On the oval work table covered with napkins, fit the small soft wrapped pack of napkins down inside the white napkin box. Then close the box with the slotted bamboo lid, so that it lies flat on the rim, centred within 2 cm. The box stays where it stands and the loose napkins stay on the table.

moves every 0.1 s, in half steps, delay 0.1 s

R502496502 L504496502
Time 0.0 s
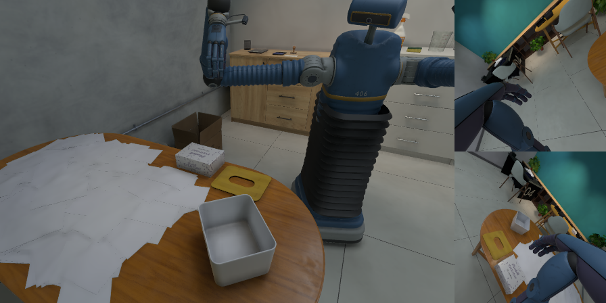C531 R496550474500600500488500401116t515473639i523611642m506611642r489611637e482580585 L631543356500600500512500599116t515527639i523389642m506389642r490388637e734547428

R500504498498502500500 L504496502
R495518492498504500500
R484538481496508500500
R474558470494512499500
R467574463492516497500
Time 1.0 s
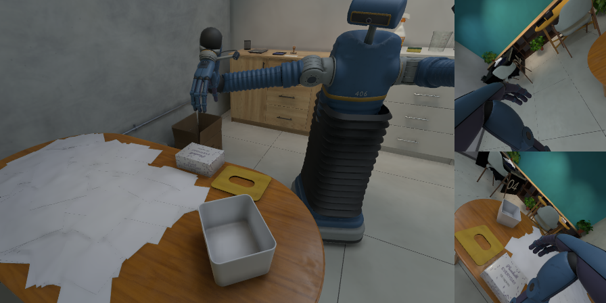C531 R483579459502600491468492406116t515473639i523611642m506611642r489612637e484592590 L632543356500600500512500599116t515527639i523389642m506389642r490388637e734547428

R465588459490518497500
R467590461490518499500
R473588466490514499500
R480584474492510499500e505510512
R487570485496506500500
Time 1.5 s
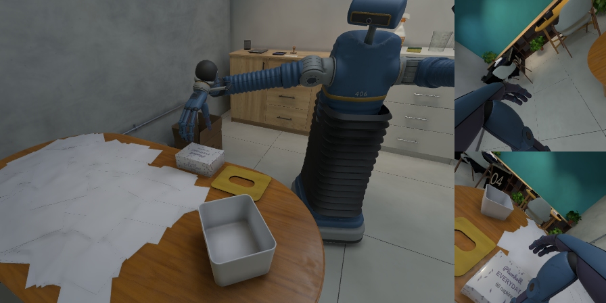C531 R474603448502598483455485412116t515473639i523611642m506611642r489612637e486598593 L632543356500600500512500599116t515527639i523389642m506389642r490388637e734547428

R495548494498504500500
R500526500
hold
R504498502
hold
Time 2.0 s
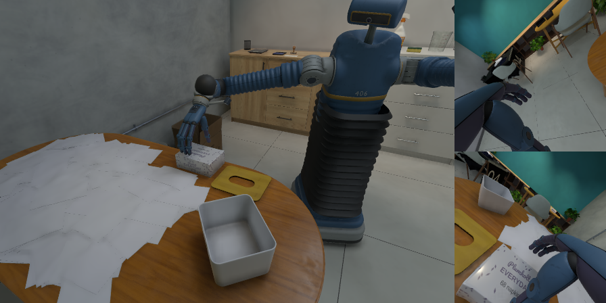C531 R473613446502598481452485413116t515473639i523611642m506611642r489612637e487600595 L632543356500600500512500599116t515527639i523389642m506389642r490388637e734547428

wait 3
R502492502
R504490502
R504490502
hold
hold
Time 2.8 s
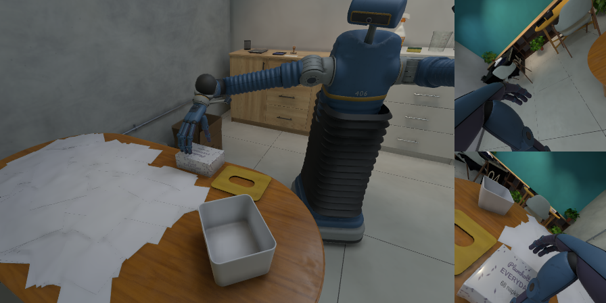C531 R473612447502598481452485413116t515473639i523611642m506611642r489612637e487600595 L632543356500600500512500599116t515527639i523389642m506389642r490388637e734547428

R502498502
R502506502
R500518502
R500534502
R500544502
R502550502
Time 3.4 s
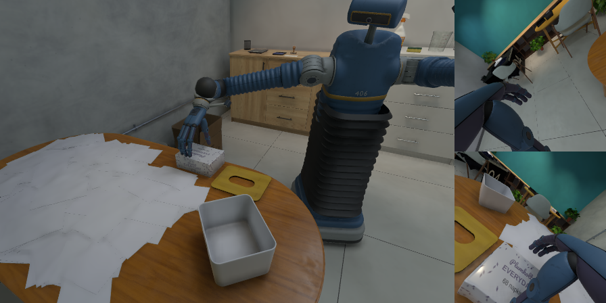C531 R473617446502598481452485413116t515473639i523611642m506611642r489612637e487601596 L632543356500600500512500599116t515527639i523389642m506389642r490388637e734547428

R502546502
R502536502e501502508
R502524502e500496504
hold
hold
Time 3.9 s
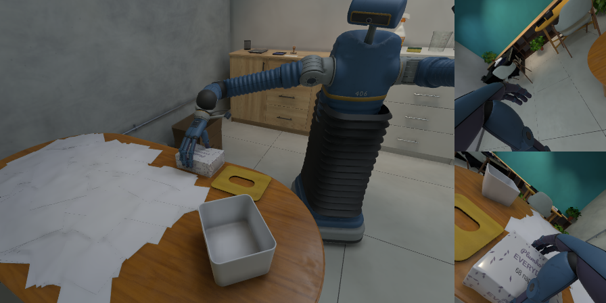C531 R473628447502598481452485413116t515472638i523611642m506611642r489612637e488603598 L632543356500600500512500599116t515527639i523389642m506389642r490388637e734547428

R502498500
hold
Rt500502501
Rt500503501i500498500m500498500r500498500
Rt500505502i500495500m500495500r500495500
Rt500508503i500492500m500492500r500492500
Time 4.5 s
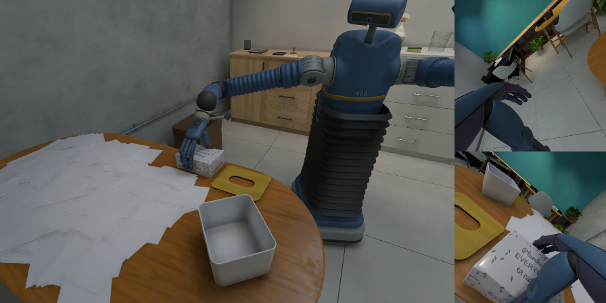C531 R473629447502598482452485413116t515473639i523610642m506611642r489611637e488603598 L632543356500600500512500599116t515527639i523389642m506389642r490388637e734547428

Rt500510502i500490500m500490500r500490500
Rt500512501i500490500m500489500r500490500
Rt499510503i500490500m500489500r500490500
R502496502t500513501i500489500m500489500r500489500
Rt500505503i500488500m500489500r500488500
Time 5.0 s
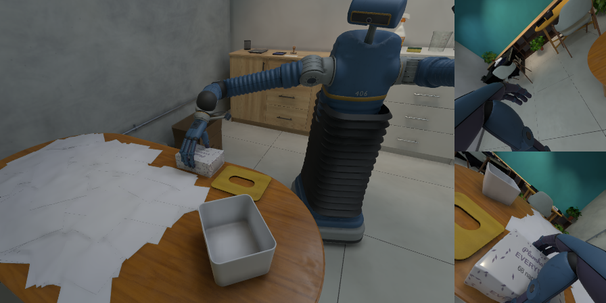C531 R473629446502598482452485413099t515483641i523597642m506596642r490597637e488603598 L632543356500600500512500599116t515527639i523389642m506389642r490388637e734547428

Rt500511503i500497500m500499500r500495500
Rt500517503i500496500m500500499
R502494502t500526503i500492500m500498499r500497500
R502480500
R504464494498502502500r500498500
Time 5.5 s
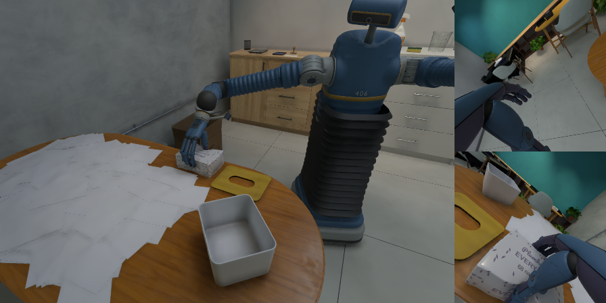C531 R473628447502598482452485413087t515489643i523592642m506591642r490593637e488603598 L632543356500600500512500599116t515527639i523389642m506389642r490388637e734547428

R510444479498506502500t500513502
R515426461498512504500
R523416442498518504500m500496500r500498500
R528416432498520504500i500491500
R528418426496522506500t500512503
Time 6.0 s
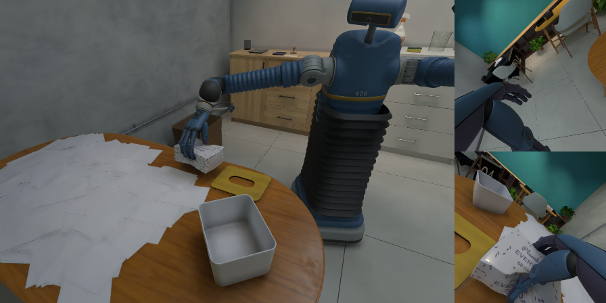C531 R475615439499598480446483418078t516498643i523591642m506591642r490594638e485593590 L632543356500600500512500599116t515527639i523389642m506389642r490388637e734547428

R529422424496522506500r500498500
R531430418496522506500m500496500
R532440410496524506500e507360394
R536454405496524506500e518370385
R537466401496524506500e528382378
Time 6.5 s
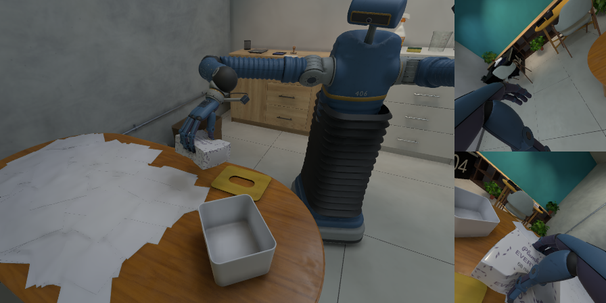C531 R481597417490597478431478431076t516499644i523590642m506590642r490595638e482560568 L632543356500600500512500599116t515527639i523389642m506389642r490388637e734547428

R537474399496522506500e537396375
R537484399496522506500
R537494399496522504500
R537496397496522506500
R537496397496522506500
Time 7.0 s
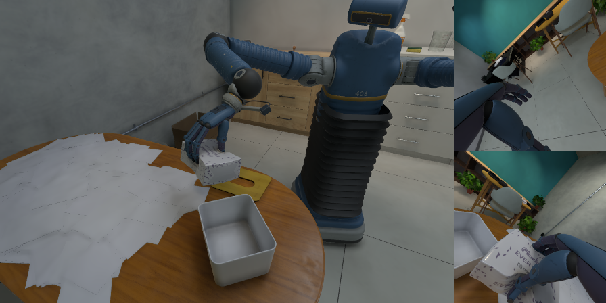C531 R490593390482596478419473447076t516499644i523590643m506590642r490595638e492534536 L632543356500600500512500599116t515527639i523389642m506389642r490388637e734547428

R539496397496522506500
R537496397496522506500
R537496399496520506500
R534496407496520506500
R531496416498518504500e575518392
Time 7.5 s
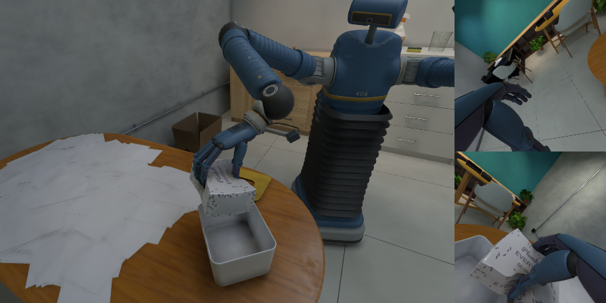C531 R498593362474594480412468465076t516499644i523590643m506590642r490595638e511524503 L632543356500600500512500599116t515527639i523389642m506389642r490388637e734547428

R523496438498514504500
R515496461498508504500
R508494483498504502500
hold
hold
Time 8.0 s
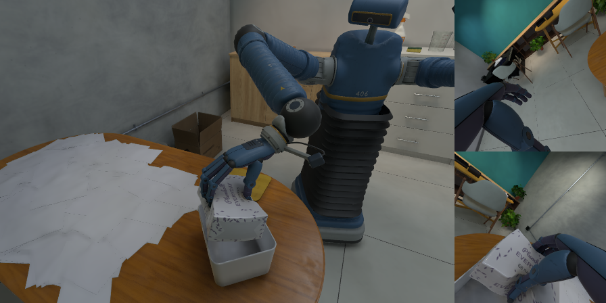C531 R503593348470594481409466475076t516499644i523589643m506590642r490595638e523526486 L632543356500600500512500599116t515527639i523389642m506389642r490388637e734547428

hold
hold
R504494502
hold
hold
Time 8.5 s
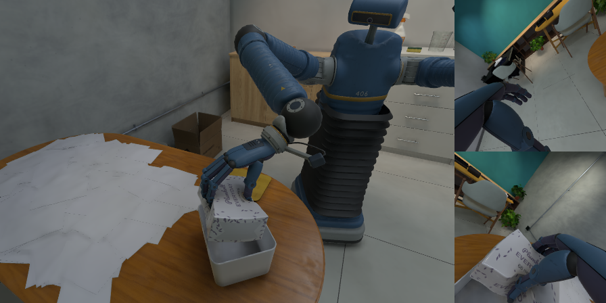C531 R503593347470593481409466475076t516499644i523589643m506590642r490595638e524526486 L632543356500600500512500599116t515527639i523389642m506389642r490388637e734547428

hold
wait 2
R502496502
hold
R504508504502496502500
R503524506504494502500
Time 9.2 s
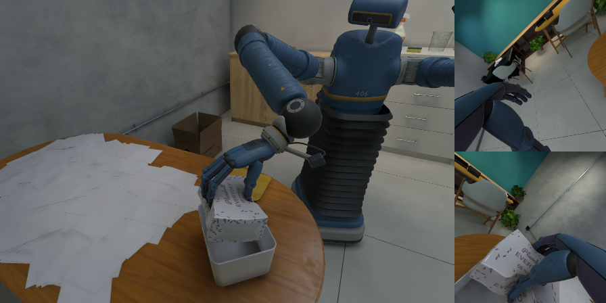C531 R503594348470593481409466475076t516499644i523589643m506590642r490595638e523526486 L632543356500600500512500599116t515527639i523389642m506389642r490388637e734547428

R503544506504494500500
R504558504
R504564502
R502564502
R502556502
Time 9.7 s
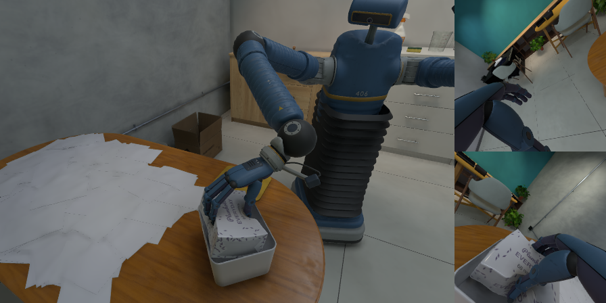C531 R503608348470594482410466471076t516499644i523589643m506590642r490595638e522531484 L632543356500600500512500599116t515527639i523389642m506389642r490388637e734547428

R500548502
R498538500
R496528500
R498516502
hold
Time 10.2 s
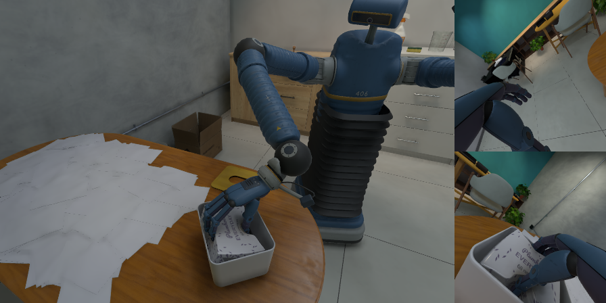C531 R502620348470594482410466471076t516499644i523589643m506590642r490595638e523536482 L632543356500600500512500599116t515527639i523389642m506389642r490388637e734547428

hold
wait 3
Rt499509502i499494500m500497500r499498500
Rt499501502i500499500m500501500r499500500
Rt499492500i500505500m500505500r500502500
Rt501494499i500507500m500506501r500502500
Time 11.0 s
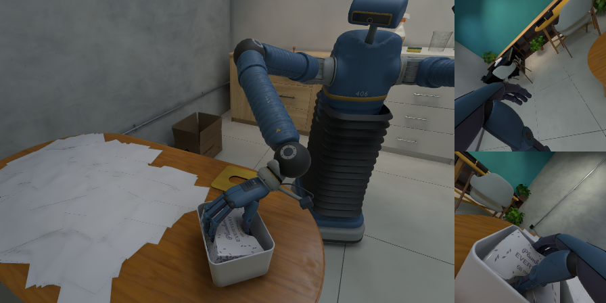C531 R502621348470594482410466471079t515497644i523590643m506591642r490595638e522537482 L632543356500600500512500599116t515527639i523389642m506389642r490388637e734547428

Rt500493497m500505501r500501500
Rt500492495i500502499m501504500
Rt499492495r500499499
Rt500497495
R504490502t500496497i500499501
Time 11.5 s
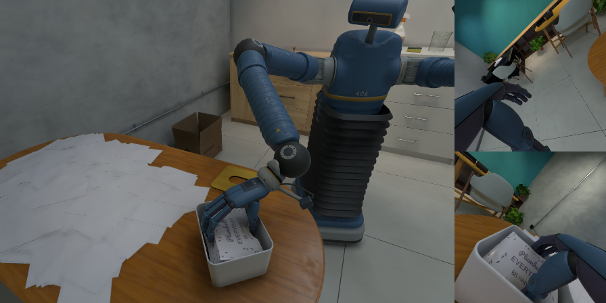C531 R502621348470594482410466471095t515487642i523598642m507595642r489598638e522537482 L632543356500600500512500599116t515527639i523389642m506389642r490388637e734547428

R504480502t500496498i500499501m499506500
R502466502t500494498i500499500m499508499
R502452502t500492498
R504444502t500493499m500505500
R502436502t500493499m500502500r500500501
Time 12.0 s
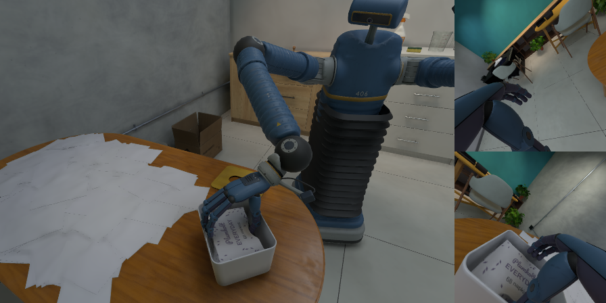C531 R502615348470594482411466471098t515484639i523597642m506598642r489597637e522534483 L632543356500600500512500599116t515527639i523389642m506389642r490388637e734547428

R502436502t500500501m500498500
R502448502t500505503m500496500
R502464502t500507503
hold
hold
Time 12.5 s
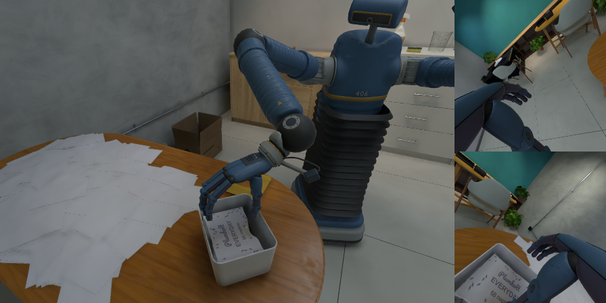C531 R502602348470594482410466471098t515484641i523597642m506597642r489598638e523529485 L632543356500600500512500599116t515527639i523389642m506389642r490388637e734547428

hold
hold
R504494502
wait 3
R503482508t500502501i500496500m500496500r500497500
R504468520502496500500t500504502i500492500m500493500r500494500
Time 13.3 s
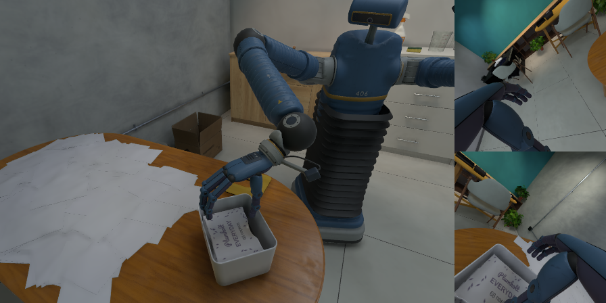C531 R503602348470594482410466471096t515486641i523597642m506597642r489598638e523529485 L632543356500600500512500599116t515527639i523389642m506389642r490388637e734547428

R510468549504490496500t500510500i500490500m500490500r500491500
R515480578505482492500t500505499i500495500m500495500r500495500e444496567
R518492598505478490500i500496500m500495500r500495500e428504592
R519498608507476491500
R521500610509474489500r500497500 L502496500
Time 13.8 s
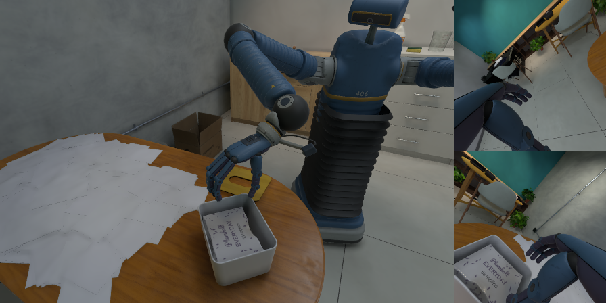C531 R505598362476595482413470461081t514491644i523587642m506587642r489589638e512526501 L632543356500600500512500599116t515527639i523389642m506389642r490388637e734547428

R523500608509474489500t501505499
R523498608509474489500t500504500
R523498610509476489500t500505501
R521500610507476489500t500503501i500498500m500499500e447550602
R521504610507474489500t500501500i500500501m500500501e449566604
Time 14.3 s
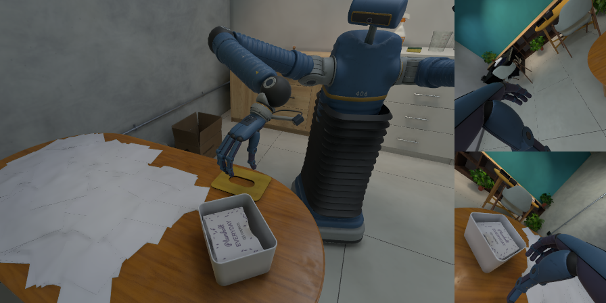C531 R511599390488598484422481440074t515496642i523585642m506585642r490586638e495530529 L632543356500600500512500599116t515527639i523389642m506389642r490388637e734547428

R519514608509472489500t500501500i500501500m500501500
R519528602509472487500i500501500m500501500
R518548590509472487500
R513566577509472489500
R509576559509474489500
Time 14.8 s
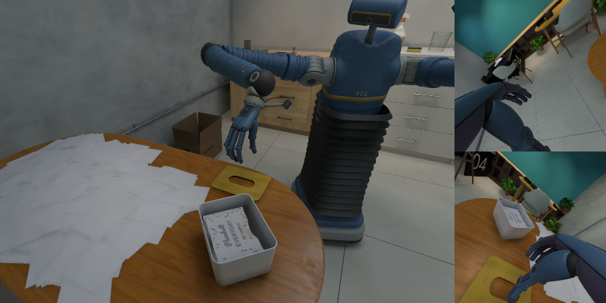C531 R517605417501599489438492422072t515498642i523585642m506586642r490586638e484549556 L632543356500600500512500599116t515527639i523389642m506389642r490388637e734547428

R508576543509478491500
R506558529507484493500
R504538518502488496500
R503516510500494498500
hold
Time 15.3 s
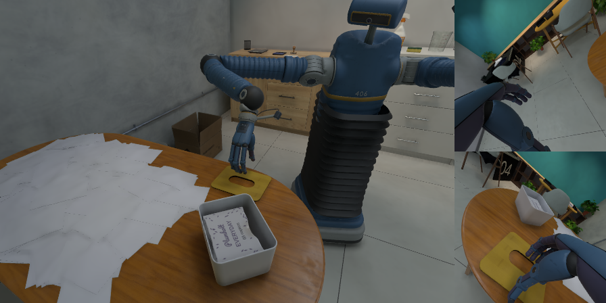C531 R519623427509599496452501412072t515498642i523585642m506586642r490586638e482562567 L631543356500600500512500599116t515527639i523389642m506389642r490388637e734547428

hold
hold
R502512502
R502528502
R502536502
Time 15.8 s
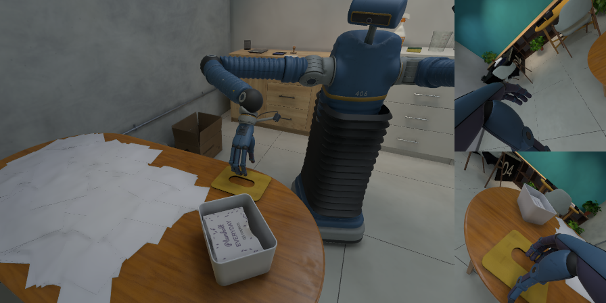C531 R519626428510599496453501412072t515498642i523585642m506586642r490586638e482563567 L632543356500600500512500599116t515527639i523389642m506389642r490388637e734547428

R502534504
R507526513
R514516523496500502500
R518508530492500503500m500499500
R519508536490500505500
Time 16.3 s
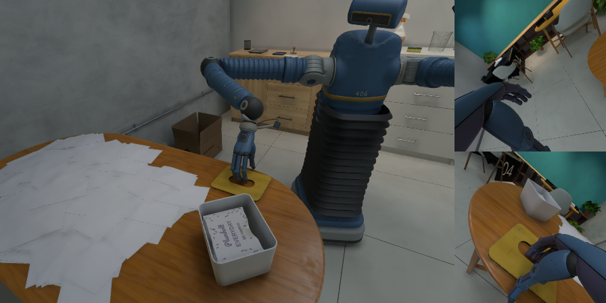C531 R520633430509599494453499412073t515498642i523585642m506587642r490586638e482565569 L632543356500600500512500599116t515527639i523389642m506389642r490388637e734547428

R517512532483500509500i500499500
R516516527477500512500m500496501
R514518525473500514500
R514520527471500516500m500495501e506548547
R514520525473500514500e506538543
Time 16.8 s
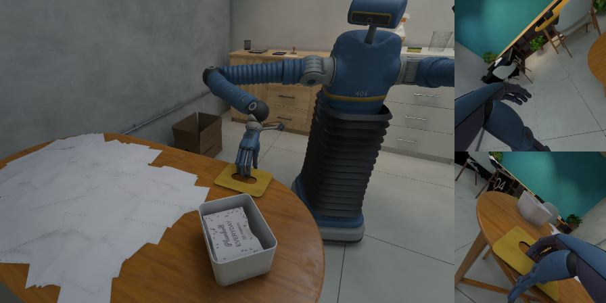C531 R523635435498596474455476414074t515498642i523586642m506588642r490586638e482580581 L632543356500600500512500599116t515527639i523389642m506389642r490388637e734547428

R514518523477500512500i500498500m500493500r500499499e507532533
R511514517483500509500m500492500
R507512511490500505500m499491500
R503508506496500502500m499490499
Rm499489499
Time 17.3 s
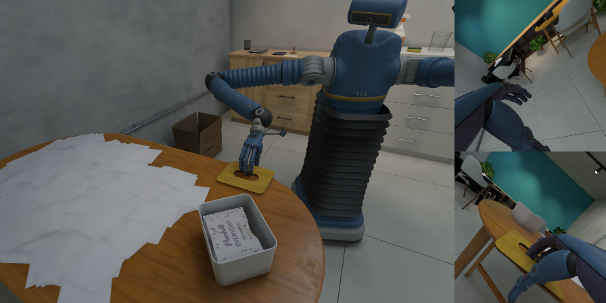C531 R525638438488589457458456420074t515498642i523585642m506590643r489586637e484589590 L632543356500600500512500599116t515527639i523389642m506389642r490388637e734547428

Rm499488499
Rm499487499r500500501
Ri500501500m499486498
Rt500503501i500496500m500494499r500497500
Rt500507501i500493500m500492499r500493500
Rt500510501i500490500m500490500r500490500
Rt500511501i500500499m500488500r500501500
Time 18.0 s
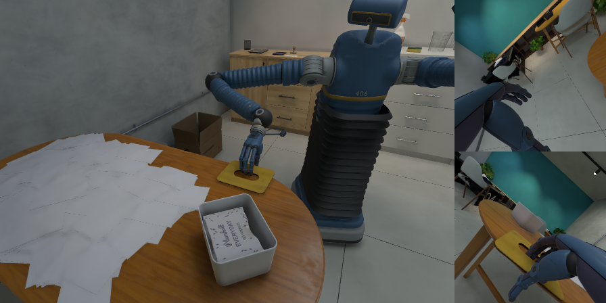C531 R524638438488589456459456421068t515503643i523583642m506589642r490582638e484589590 L631543356500600500512500599116t515527639i523389642m506389642r490388637e734547428

Rt500507501i500501500m500488500
Rt500498500m500488500
hold
hold
hold
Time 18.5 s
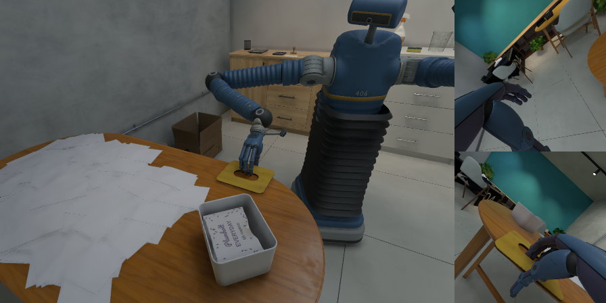C531 R524638439488589456458455421065t515506644i523584643m507587643r489584638e484589591 L632543356500600500512500599116t515527639i523389642m506389642r490388637e734547428

Rm499487500
Rm499487500
Rt500499500m499487499
hold
hold
Rt500499500m500487499
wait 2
Rt500499500
Rt500501500i500498500m499498499
Rt500506501i499496499m499497499r500499500
Rt500510502i499494499m499495499
Rt500509501r500498500
Ri500493500m500493500
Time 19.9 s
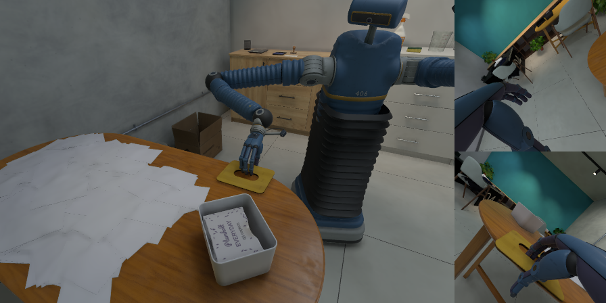C531 R525638439488589456458456421062t515509645i523583642m506588642r489584638e484589590 L632543356500600500512500599116t515527639i523389642m506389642r490388637e734547428

Ri500492499m500492499
Rt500505500i500491499m500491499
hold
R502502502504502496500t500506501i499491499
R502500502508502495500i499490499
R502496500517500491500m499491500
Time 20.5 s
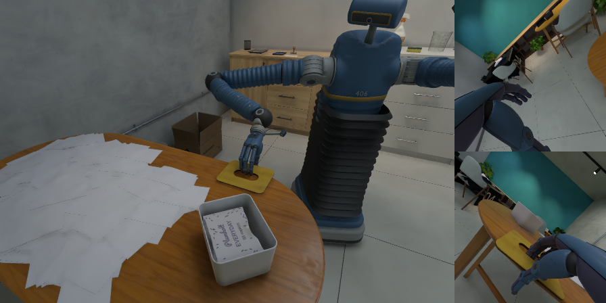C531 R525638438489590457458456421058t515511645i523582642m507587642r489584638e484589590 L632543356500600500512500599116t515527639i523389642m506389642r490388637e734547428

R500494498525500486500
R498492498532500483500
R498490498534500481500
R498492498536500481500
R500494498534500483500
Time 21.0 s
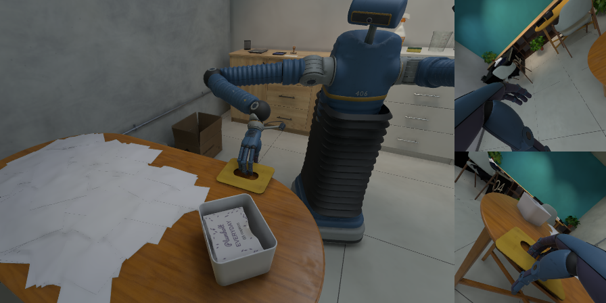C531 R525635438500597477454479414058t515511645i523581642m506587641r489583638e483583584 L632543356500600500512500599116t515527639i523389642m506389642r490388637e734547428

R500496500529500486500
R502498502521502488500
R504496504
R503492506502500498500
R503480506492500505500t501507500m500496501r500498500
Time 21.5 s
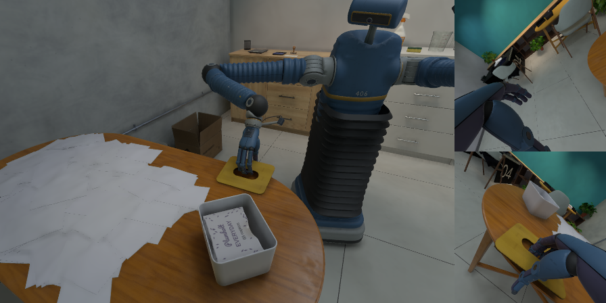C531 R525633439508599492453497412054t514511645i523579642m506582641r490582638e482575578 L631543356500600500512500599116t515527639i523389642m506389642r490388637e734547428

R503466506483500509500t502508501i499492499m500500501
R506452503481502510500m500498500
R503440494483506511500
R500428478487512507500 L504498502
R498414458494518503500t499506500i500491499r500498500
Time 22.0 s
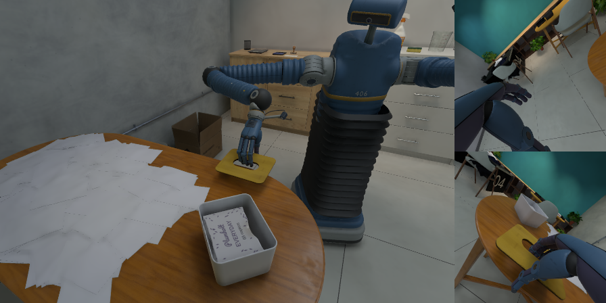C531 R524623437500598479451481415051t516513645i523580642m506578642r489581638e482579581 L632543356500600500512500599116t515527639i523389642m506389642r490388637e734547428

R495408441498524502500
R494410431500526502500e504390410
R495426419500528500500 L504498502
R496450407500528500500
R497468395498526502500
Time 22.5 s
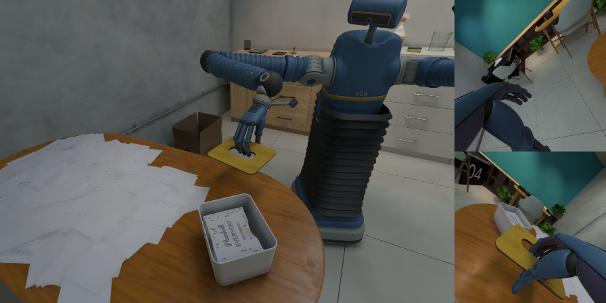C531 R522603420495597478434480428052t514512645i523579642m506578642r489581638e483556562 L632543356500600500512500599116t515527639i523389642m506389642r490388637e734547428

R497486391498526502500e543412373 L502496502
R497494391500526502500e549432370
R495496391500524502500
R495496391498524502500
R497496391498524502500
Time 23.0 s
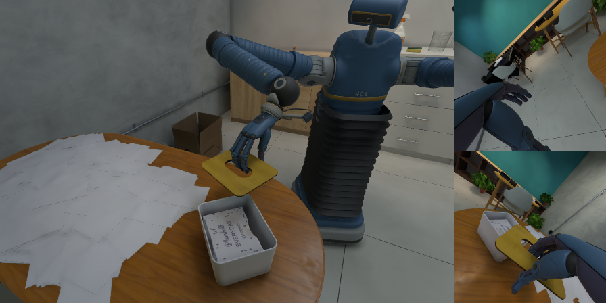C531 R520601391489598481419480445052t514512645i523579642m506578642r489581638e494533530 L632543356500600500512500599116t515527639i523389642m506389642r490388637e734547428

R497496391498524502500
R497496391498526502500e573492378
R497496395498524502500t502507501i499492499m500501500e574504380
R496498405500522502500e573510392
R496496423498518502500e564514411
